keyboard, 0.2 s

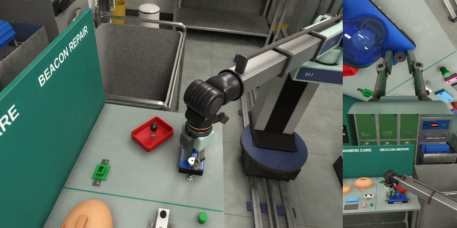R 96 599 459, 0 100 0, 62 0 -78, 30. Camera 651, 4 68 74, 100 -6 0

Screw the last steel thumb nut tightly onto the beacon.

> q25
